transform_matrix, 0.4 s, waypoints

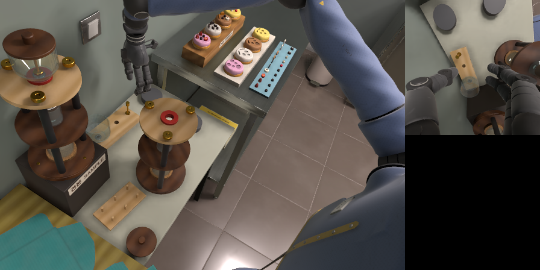R 931 -66 1015, -4 2 -100, -97 24 4, 62, tips 0 -43 176, 15 42 178, -15 41 178. Camera 298 517 1816, 29 -56 -77, -75 -64 18
matrix: -0.245 -0.969 -0.039 0.931 -0.969 0.245 0.019 -0.066 -0.009 0.043 -0.999 1.015; gripper: 0.062; thumb: 0.000 -0.043 0.176; index: 0.015 0.042 0.178; middle: -0.015 0.041 0.178

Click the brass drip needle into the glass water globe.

matrix: -0.429 -0.903 0.027 0.993 -0.898 0.429 0.101 -0.082 -0.103 0.019 -0.994 0.894; thumb: 0.000 -0.043 0.177; middle: -0.015 0.042 0.178
